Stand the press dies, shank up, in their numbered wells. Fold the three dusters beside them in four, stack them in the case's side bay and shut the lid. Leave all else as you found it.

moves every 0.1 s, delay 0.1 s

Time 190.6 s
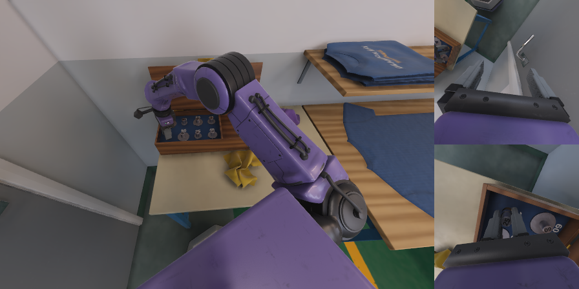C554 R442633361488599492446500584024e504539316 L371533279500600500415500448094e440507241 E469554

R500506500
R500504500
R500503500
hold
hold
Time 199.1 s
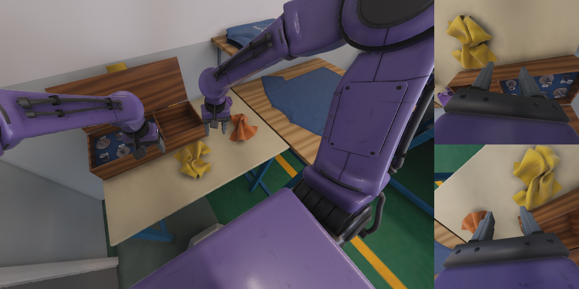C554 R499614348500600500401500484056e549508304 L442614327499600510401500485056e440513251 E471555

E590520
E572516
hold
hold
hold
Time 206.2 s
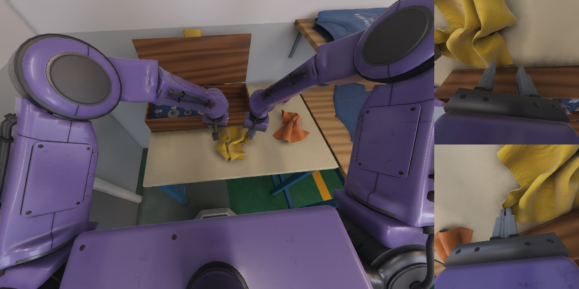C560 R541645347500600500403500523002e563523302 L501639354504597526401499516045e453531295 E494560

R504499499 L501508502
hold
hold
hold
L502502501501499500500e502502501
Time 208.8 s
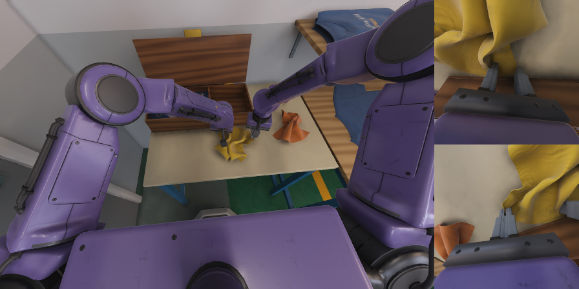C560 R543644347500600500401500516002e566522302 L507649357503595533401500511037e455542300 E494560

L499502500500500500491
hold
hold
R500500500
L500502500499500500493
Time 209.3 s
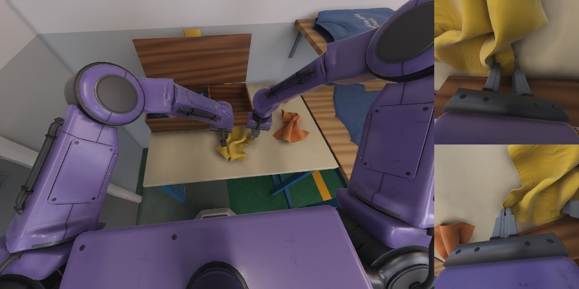C560 R543644347500600500401500516002e566522302 L507649357504594533401500511028e455542300 E494560

hold
hold
hold
L500502499500500500490
L500502499500500500490
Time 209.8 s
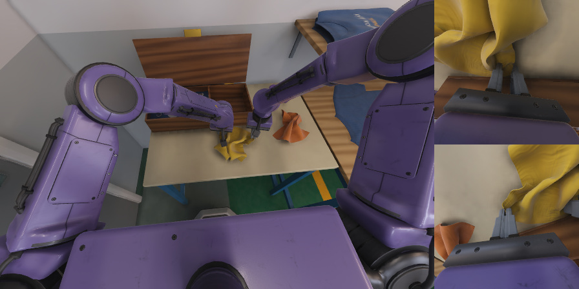C560 R543644347500600500401500516002e566522302 L507649357503595532401500511011e455542301 E494560

L500502499500500500497
hold
hold
hold
L500502500500500500495
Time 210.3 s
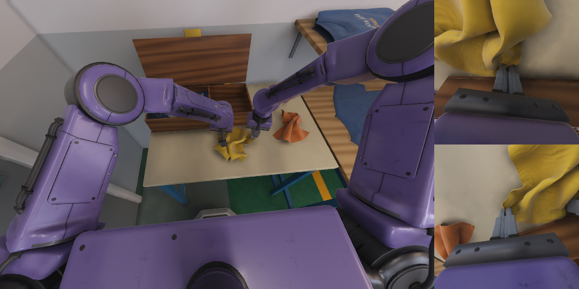C560 R543644347500600500401500516002e566522302 L507649357503595532401500511007e455542300 E494560

hold
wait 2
R499496499500498500500 L498497496499502500500
R498491497500495500500 L495490492497504501500
R497482494500492500500 L491478486494507501500
R496474490500489500500 L487468480492509501500
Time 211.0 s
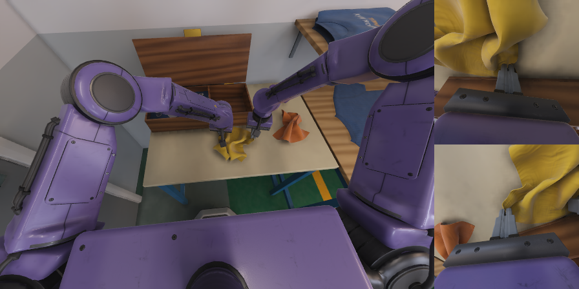C560 R543643346500600500401500514002e566521300 L506648356504595531401500513002e453541300 E494560

R494468486500487500500 L484461476491510502500
R492466484500485500500 L483460473491510502500
R490465482499484499500 L484460472493510502500e466478488
R488464480499484499500 L484460471494509502500e467477485
R487463478499484500500 L484460470495509502500e470477482
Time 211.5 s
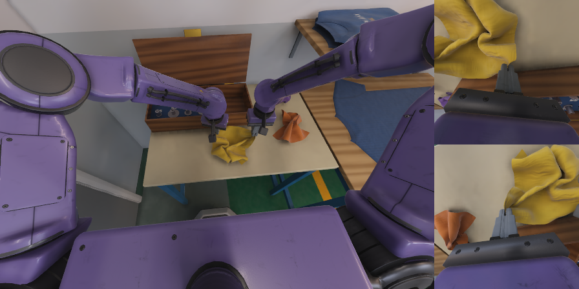C560 R540629341500600500400500494002e570513291 L499632345505598519404500527002e439531296 E494560

R486463476500484500500 L484460470496508502500e472478480
R486463476500484500500 L484461469496508502500e472480479
R486463476500484500500 L484461470496508502500e473482478
R486463477499483500500 L484461470496508502500e474483477
R486463477499483500500e518495477 L483461470496508503500e474485476
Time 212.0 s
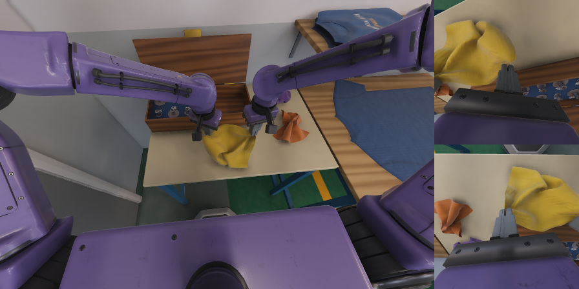C560 R534612331500600501405501469002e575506278 L492614332505599513408499539002e426521287 E494560

R486463477499483500500e524499483 L484461470496508503500
R486463476499484500500e529505489 L484461470496509502500
R486463476499484500500e531509495 L484461470496509502500
R486463477499484500500e529511499 L484461470495508502500
R485463477499484500500e526512502 L484460470495508502500
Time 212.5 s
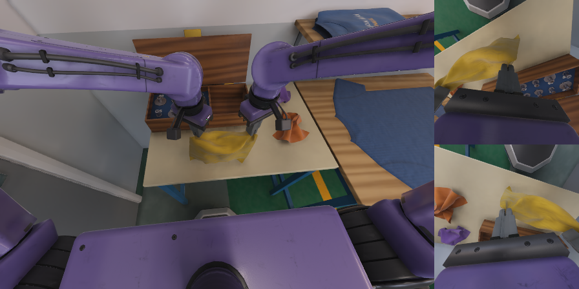C560 R528597321500600500415500447002e586506270 L486598320503600508413499550002e414515276 E494560

R486464478500484500500e521512505 L484461471496508502500
R487466479500485500500e517512508 L485464473496508502500
R488470481499487500500e513511510 L486468475496507502500
R491477486499490500500e508509510 L490476481497505502500
R494485491499493500500e505506507 L493483487498503502500
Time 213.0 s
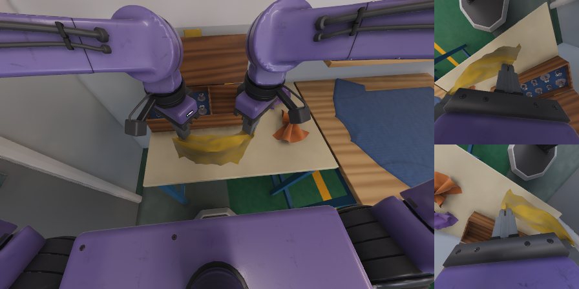C560 R521579310500600501432501427002e595511272 L478580306501600502421500561002e405513265 E494560

Re503503504 L496492494499502501500
R499498498 L499496498
hold
L500500500
hold
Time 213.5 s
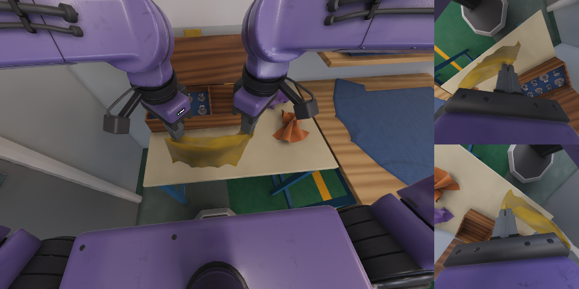C560 R520575307500600500437500423002e596512274 L476575303500600500423500564002e404512262 E494560

hold
hold
hold
hold
hold
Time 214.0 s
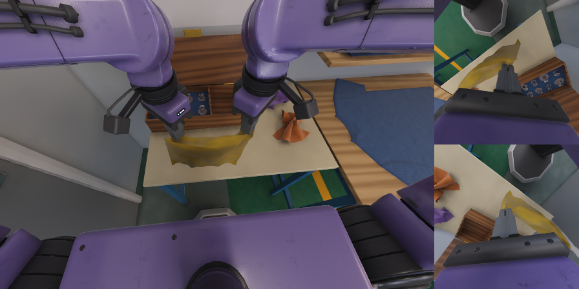C560 R520575307500600500437500423002e596512274 L476575303500600500423500564002e404512262 E494560

hold
hold
hold
hold
hold
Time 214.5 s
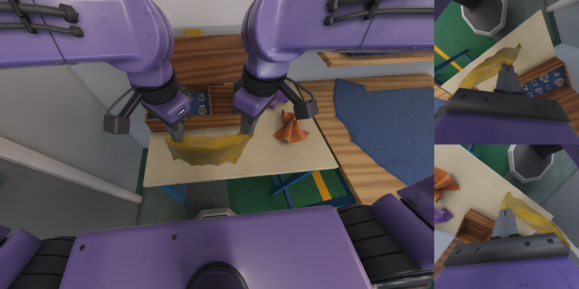C560 R520575307500600500437500423002e596512274 L476575303500600500423500564002e404512262 E494560

hold
hold
hold
hold
hold
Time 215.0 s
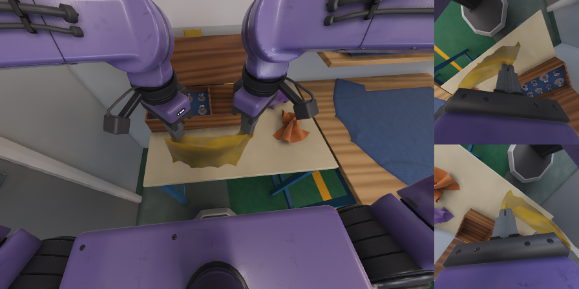C560 R520575307500600500437500423002e596512274 L476575303500600500423500564002e404512262 E494560

hold
hold
hold
hold
hold
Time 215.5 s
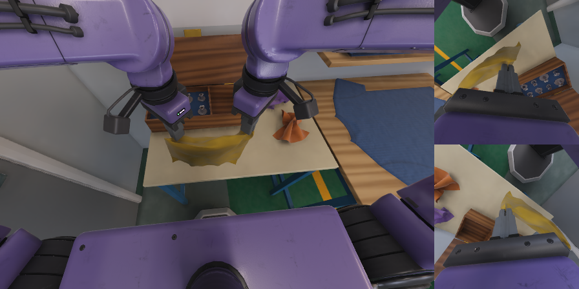C560 R520575307500600500437500423002e596512274 L476575303500600500423500564002e404512262 E494560

hold
hold
R501503498 L500504498499500500500
R501507496e505506506 L500510496
R502515493498500500500e508512512 L499519492498500500500
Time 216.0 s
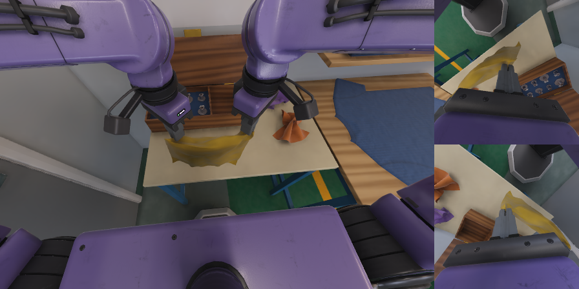C560 R520576307500600500437500423002e596512274 L476576303500600500423500564002e404512262 E494560

R502521490497500500500e509516517 L499526490498500500500
R503525488497500500500e509517517 L499531488497500500500
R503526487497500500500e508514514 L499533487496500500500
R503526488497500500500 L499534486496500499500
R502526491497499500500 L498534489497500499500
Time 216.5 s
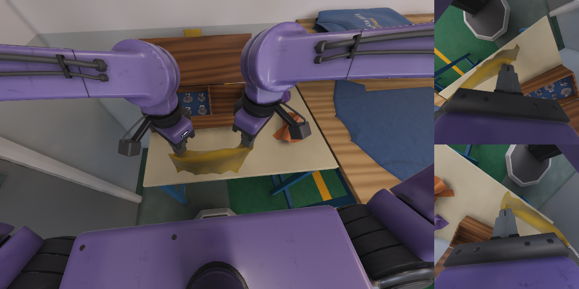C560 R521586302501600496436497423002e600518280 L476589298500600495423503564002e402514264 E494560

R501527500 L497532498
R500526511500500500500 L497529510500500500500
R499523523502500500500 L497524521502500500500
R498518530503500500500e494509516 L497519528503500501500e504508516
R497516533504500500500e492506515 L496516531504500501500e503509515
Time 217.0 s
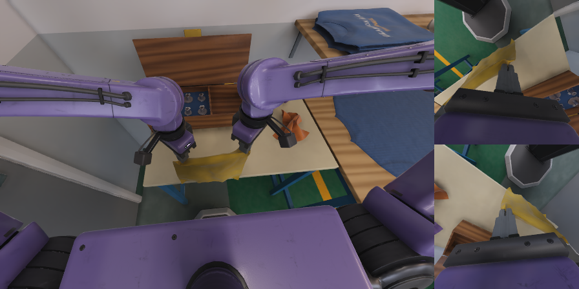C560 R521597306501600495437496423002e599521285 L475602300501600494423504563002e403517270 E494560

R497515534504500501500e491504513 L496515531504500501500e504509515
R497516534504500501500e490504512 L496515531504500500500
R497516533e490507515 L496515531503500500500
R498517533502500500500e490509517 L497516530
R497518533e489510517 L496516530
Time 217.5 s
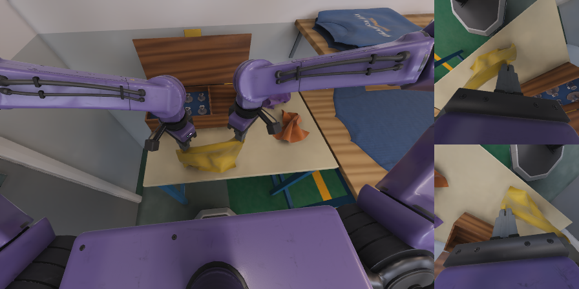C560 R520605321500600499437499423002e595524292 L473609314500600499423501563002e405522277 E494560

R497519532e489511517 L496517529
R497519531e489513517 L497517529501500500500
R497520530 L497518528
R498522529 L497519526
R498524527 L497522524
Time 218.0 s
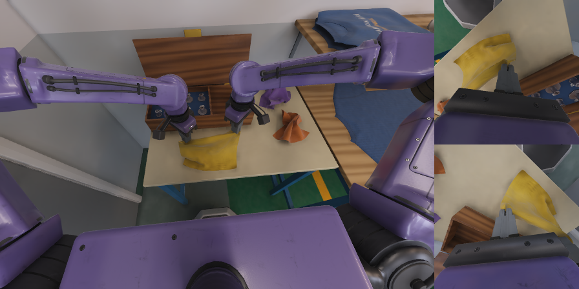C560 R519613333500600499437499423002e590530300 L472617326500600499423501563002e408527285 E494560

R498526525 L497524522
R498529523 L497526520
R498530521e490519515 L498526519e506518515
R499528519e492519513 L498525517e505518514
R499524517e493517511 L498522515e504517511
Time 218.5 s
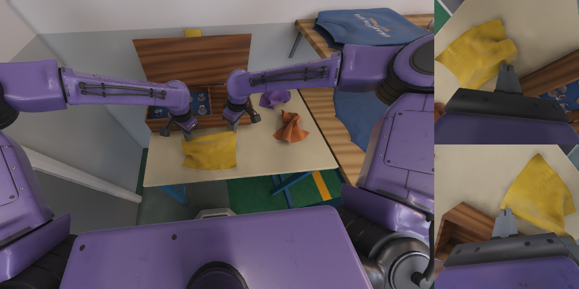C560 R517625344500600499437500423002e585537307 L471628335500600499423501563002e411534292 E494560

R499518513 L499516511
R499512508 L499511508
hold
hold
R501500501
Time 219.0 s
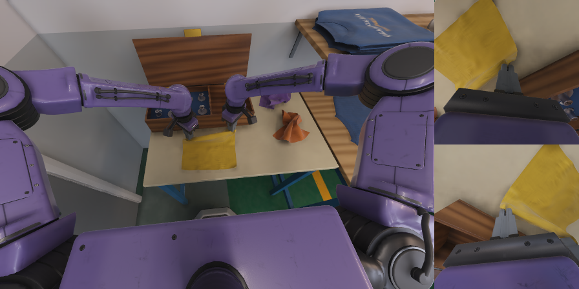C560 R517633349500600500437500423002e582542311 L471635340500600500423500563002e413539295 E494560

hold
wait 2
R500499497500497500500 L500500499500503500500
R500499494500494500500 L500500497500506500500
R500499490500488500500 L500500494500512500500
R499498486500484499500 L500500491500516500500
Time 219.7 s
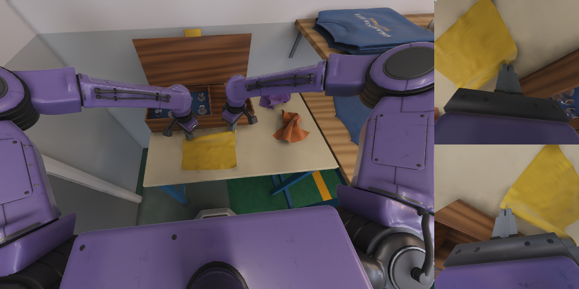C560 R517633349500600500438500422002e583542311 L471635340500600500424500565002e412540295 E494560

R499498483500480499500 L500500490500520500500
R499498482500479499500e509502498 L500500489500521501500
R500499482500478500500 L499501489500521501500e491506499
R500501482500479500500 L500501488500521500500
R499502483500479500500 L500502489500521500500
